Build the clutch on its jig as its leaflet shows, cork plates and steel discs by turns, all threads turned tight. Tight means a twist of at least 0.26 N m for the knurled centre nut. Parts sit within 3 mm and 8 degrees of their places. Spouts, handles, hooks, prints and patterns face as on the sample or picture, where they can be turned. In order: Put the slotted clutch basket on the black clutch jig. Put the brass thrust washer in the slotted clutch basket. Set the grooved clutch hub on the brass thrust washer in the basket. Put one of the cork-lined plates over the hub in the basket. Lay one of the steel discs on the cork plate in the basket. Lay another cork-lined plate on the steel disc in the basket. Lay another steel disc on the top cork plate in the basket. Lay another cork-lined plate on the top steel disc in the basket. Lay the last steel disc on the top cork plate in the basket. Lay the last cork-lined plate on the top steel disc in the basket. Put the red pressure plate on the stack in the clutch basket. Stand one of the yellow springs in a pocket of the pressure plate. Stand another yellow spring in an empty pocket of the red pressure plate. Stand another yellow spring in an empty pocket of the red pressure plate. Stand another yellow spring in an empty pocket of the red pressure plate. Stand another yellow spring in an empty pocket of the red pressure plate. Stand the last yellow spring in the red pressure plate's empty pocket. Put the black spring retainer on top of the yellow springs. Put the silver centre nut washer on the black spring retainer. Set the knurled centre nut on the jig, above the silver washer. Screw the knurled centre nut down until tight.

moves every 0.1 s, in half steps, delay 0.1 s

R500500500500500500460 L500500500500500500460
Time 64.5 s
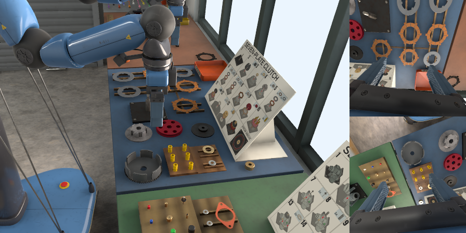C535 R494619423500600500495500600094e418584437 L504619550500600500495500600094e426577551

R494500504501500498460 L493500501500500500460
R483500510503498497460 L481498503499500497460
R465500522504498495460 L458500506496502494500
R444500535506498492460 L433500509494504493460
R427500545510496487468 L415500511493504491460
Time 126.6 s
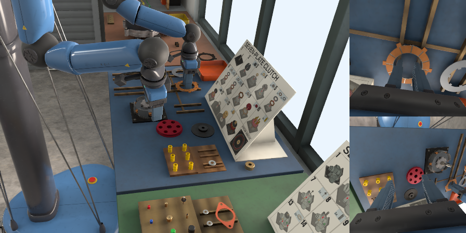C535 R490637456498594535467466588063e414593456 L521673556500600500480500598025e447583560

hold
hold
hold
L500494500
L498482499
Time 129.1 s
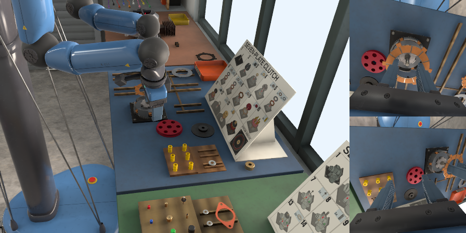C535 R490637456498594535467466588063e414593456 L483651508500600500480500598041e417592554

L500534500499500497500
L500544500
L500546500
L500538500
L500526500
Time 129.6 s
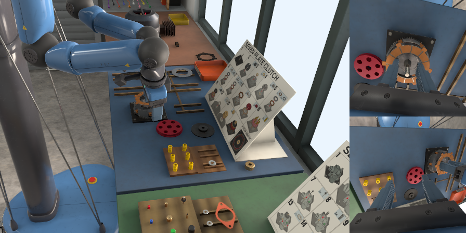C535 R490637456498594535467466588063e414593456 L483662508501600499480501598041e417592554

L500516500
L500508500
hold
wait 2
L498498499500500500490
L498498499500500500490
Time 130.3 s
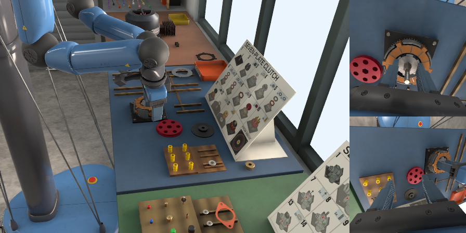C535 R490637456498594535467466588063e414593456 L483665508501600499480501598041e418592553

L500500500500500500490
L500500500500500500490
hold
hold
L500498500
L500490500
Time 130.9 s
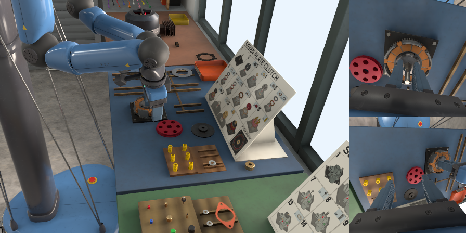C535 R490637456498594535467466588063e414593456 L483665508501600499480501598024e418592553

L500476500
L500454500
L501432503
L503422512
L510426524
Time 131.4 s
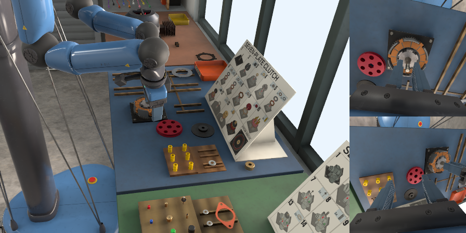C535 R490637456498594535467466588063e414593456 L483655508501600499480501598024e417592554

L519446543
L526470561
L532496577
L536518585
L539530588
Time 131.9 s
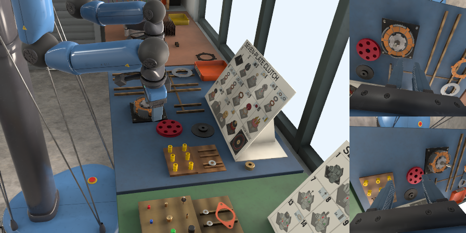C535 R490637456498594535467466588063e414593456 L488643521501600499480501598024e416592557

L539532588
L539532588503500499500
L540534589
L540534589
L539532588502500501500
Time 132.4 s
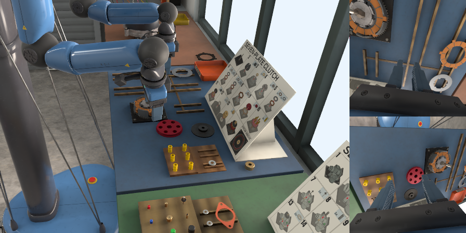C535 R490637456498594535467466588063e414593456 L499652546501600499480501598024e419592559

L538532590
L540534591
L539534588
L539532586
L535528580
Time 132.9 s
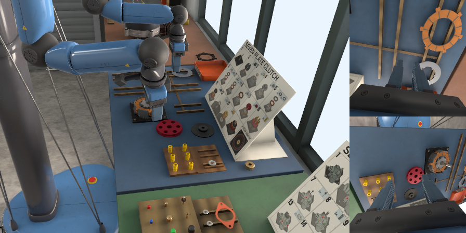C535 R490637456498594535467466588063e414593456 L509661571500600499480500598024e430589564

L531526570
L522518551
L513510531
L505504513
L501500503
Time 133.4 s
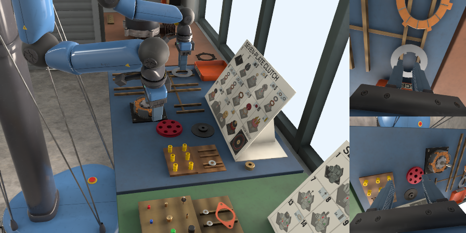C535 R490637456498594535467466588063e414593456 L516667588500600500480500598024e441585570

hold
hold
L500510500
L500522500
L498526499
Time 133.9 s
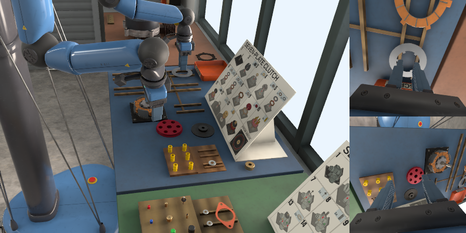C535 R490637456498594535467466588063e414593456 L516668588500600500480500598024e442585570

L500522500
L500512500
hold
hold
L498500499500500500510
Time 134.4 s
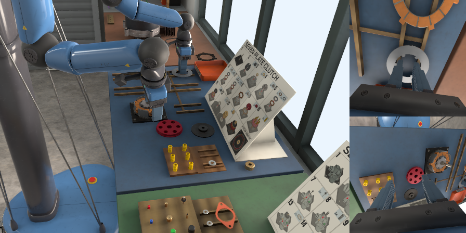C535 R490637456498594535467466588063e414593456 L516673588500600500480500598024e444584571

hold
hold
hold
hold
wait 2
L499490497
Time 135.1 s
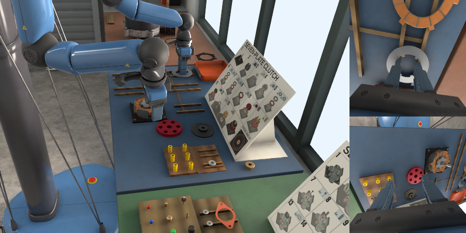C535 R490637456498594535467466588063e414593456 L516673588500600500480500598031e444584571

L496478490
L486464466
L475458441
L466460422
L460466409
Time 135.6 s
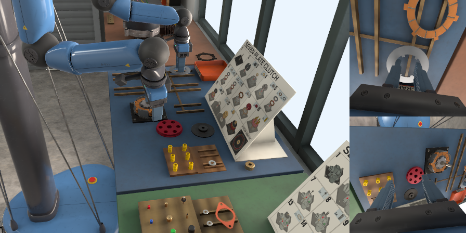C535 R490637456498594535467466588063e414593456 L512665579500600500480500598031e437587567

L459472407
L459474407
L460474405
L458472404
L458472404
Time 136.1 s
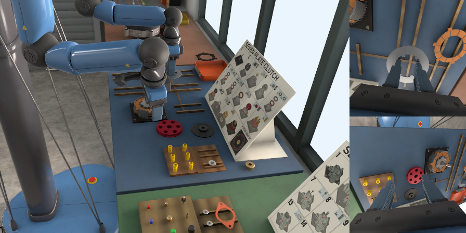C535 R490637456498594535467466588063e414593456 L501657552500600501480500598031e423591560

L458474404
L460474405
L460474405
L461474403
L460478405
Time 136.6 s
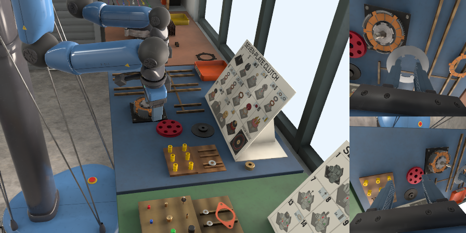C535 R490637456498594535467466588063e414593456 L490650526500600501480499598031e416592557

L464490415
L471504431
L484514456
L493518480
L498512495
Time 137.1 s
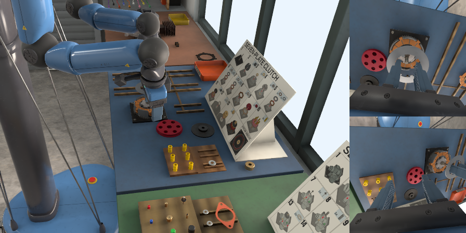C535 R490637456498594535467466588063e414593456 L483650508500600501480499598031e417592554

hold
L500500500
hold
L498500499
L498506499
L500516500
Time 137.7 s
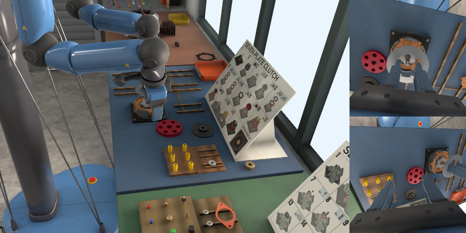C535 R490637456498594535467466588063e414593456 L482651508500600500480500598031e417592554

L500532500
L500546500
L498546499
L500538500
L500526500
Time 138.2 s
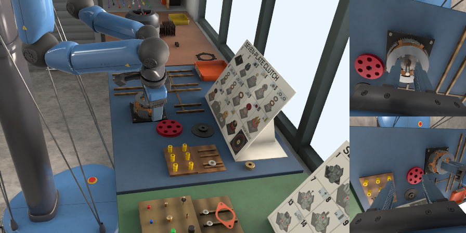C535 R490637456498594535467466588063e414593456 L482661507500600500480500598031e418592553

L500516500
hold
L500502500
hold
hold
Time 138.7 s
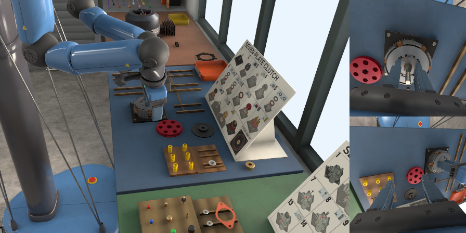C535 R490637456498594535467466588063e414593456 L482665507500600500480500598031e418592553

hold
L500498500500500500490
L500498500500500500490
L498498499500500500490
L498500499500500500495
L499500502500500500504
L500490500
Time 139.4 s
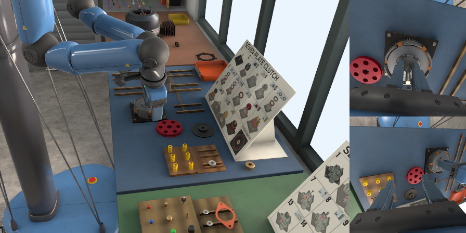C535 R490637456498594535467466588063e414593456 L482665507500600500480500598023e418592553

L500476500
L500454500
L499432502
L502424512
L501426524
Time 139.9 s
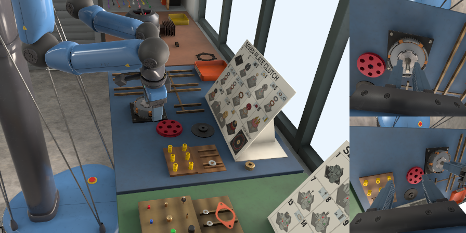C535 R490637456498594535467466588063e414593456 L482655508500600500480500598025e417592554

L501446544
L503472564
L503500580
L503522590
L503534595
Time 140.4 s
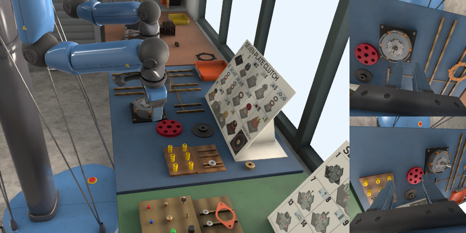C535 R490637456498593535467466588063e414593456 L483644521500600500480500598025e412593558

L503538595
L503538595
L503538595
L503538595
L506538594
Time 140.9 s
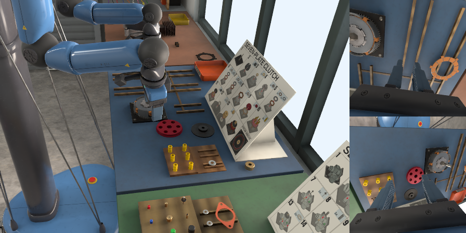C535 R490637456498594535467466588063e414593456 L483654548500600499480501598025e405593562

L505538596
L504538593
L503536586
L503530575
L505522554
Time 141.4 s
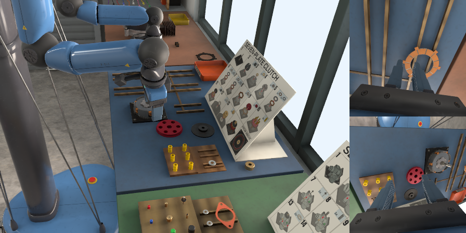C535 R490637456498594535467466588063e414593456 L484664573500600499480501598025e406593561

L503514534
L502506516
hold
hold
hold
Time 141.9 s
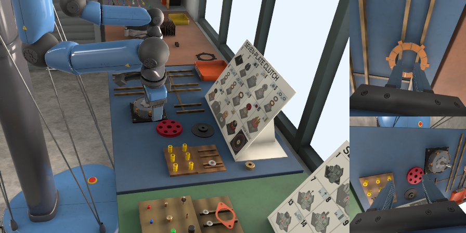C535 R490637456498594535467466588063e414593456 L484668582500600500480500598025e408593562

L499510502
L497522501
L498524499
L500522500
L500514500
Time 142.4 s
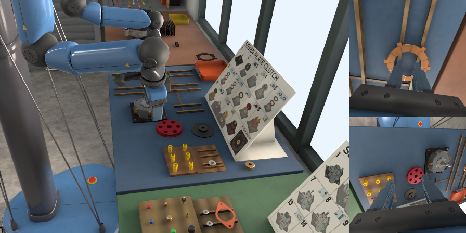C535 R490637456498594535467466588063e414593456 L484671582500600500480500598025e409593562

hold
hold
L500500500500500500519
hold
hold
hold
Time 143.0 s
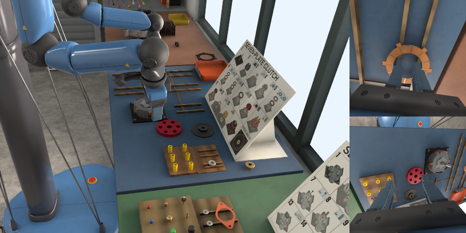C535 R490637456498594535467466588063e414593456 L484673582500600500480500598031e409593562

hold
hold
L498498499
L499488497
L500476489
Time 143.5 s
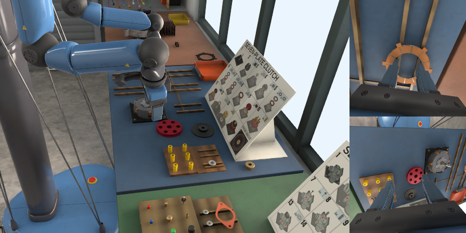C535 R490637456498594535467466588063e414593456 L484673582500600500480500598041e409593562

L501460468
L499450445
L496450422
L496456407
L497464401
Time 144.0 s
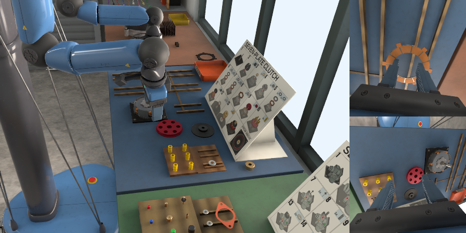C535 R490637456498594535467466588063e414593456 L484662570500600500480500598041e405593561

L496470398
L496472396
L498472397
L498472397
L497472394
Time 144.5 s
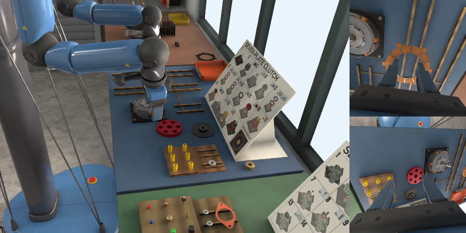C535 R490637456498594535467466588063e414593456 L483653542500600501480499598041e406593562

L497474394
L498478397
L497490410
L499502426
L501514452
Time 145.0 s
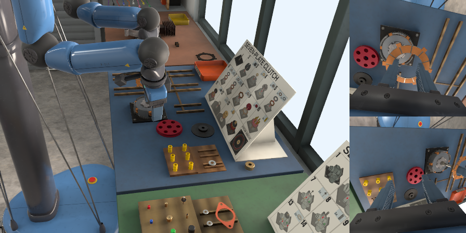C535 R490637456498594535467466588063e414593456 L482648514500600501480499598041e414592556

L500518478
L499512493
hold
hold
hold
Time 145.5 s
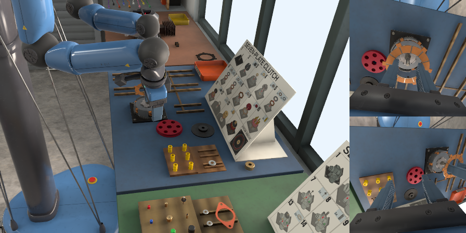C535 R490637456498594535467466588063e414593456 L482651507500600500480500598041e417592554

L500508500
L500518500
L500532500
L502544501499500497500
L499546502
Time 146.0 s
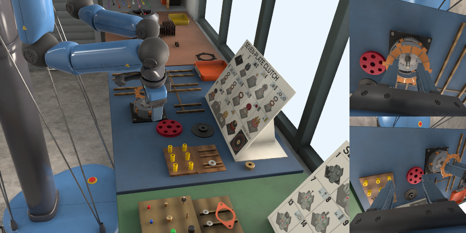C535 R490637456498594535467466588063e414593456 L483655507500600500480500598041e417592553

L499540502
L500528500
L500516500
L500508500
hold
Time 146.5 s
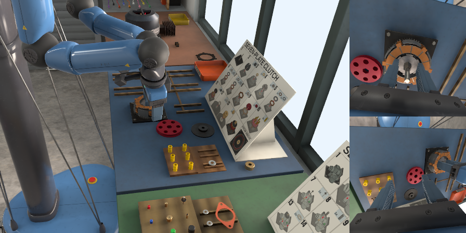C535 R490637456498594535467466588063e414593456 L483665508501600500480500598041e418592553

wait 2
R500500500500500500531 L498498499500500500490
L498498499500500500490
L500500500500500500490
hold
L500498500500500500490
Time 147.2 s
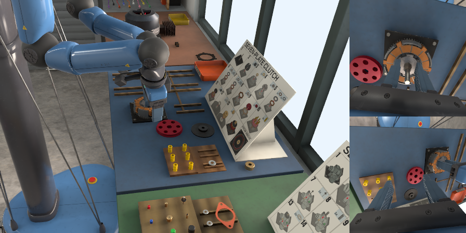C535 R490638456498594535467466588076e414593456 L483665508501600500480500598031e418592553

hold
hold
hold
hold
R502504505499502502500 L500492500
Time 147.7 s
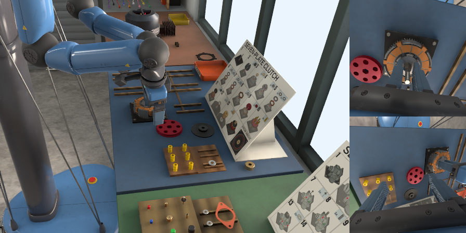C535 R490638456498594535467466588094e414593456 L483665508501600500480500598024e418592553

R506512511497506501500 L500482500
R510524522491514501500 L500460500
R516538533486522503500 L500438500
R522544540485526504500 L499426506
R523546542485528504500 L497422518
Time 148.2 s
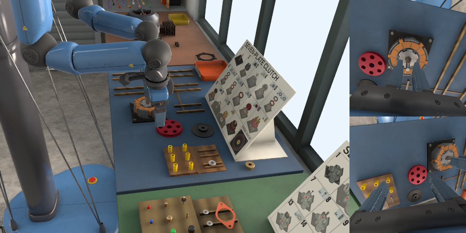C535 R493644462500596528479473594094e413593456 L483654508501600500480501598024e417592554

R523548542483528504500 L495432537496504500500
R521548544483528504500 L494452556488510502500
R521546544483530504500 L490472574484512502500
R521546544483530504500 L488486589483514499500
R521546542485528504500 L488494595483514499500
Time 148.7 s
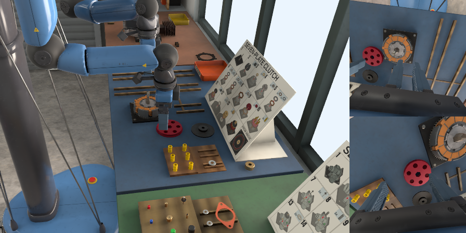C535 R499658474501599511507489599094e418593454 L481640522501599490488510599024e409593560

R520542539486526503500 L488496595483514499500
R515534530488520502500 L488494595483514499500
R510522522493514501500 L487494592482514501500
R504510510497508501500 L488496584485514500500
L489496576487512499500
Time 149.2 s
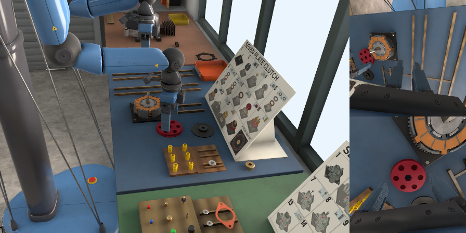C535 R503667482500600500526500596094e428592457 L477638548499596472501528596024e398592562

R500500500500500500500 L491498557491510501500
L495498537495506502500
L498500519497502501500
L499500506
hold
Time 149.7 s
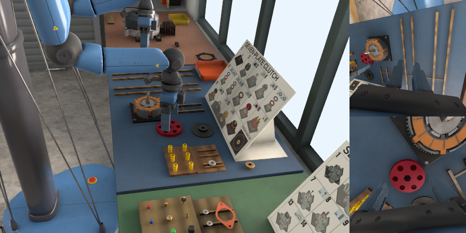C535 R503668482500600500527500596094e429592458 L475638559497594465507535594024e400593560

hold
R498508499
R500516500
R500522500
R500526500
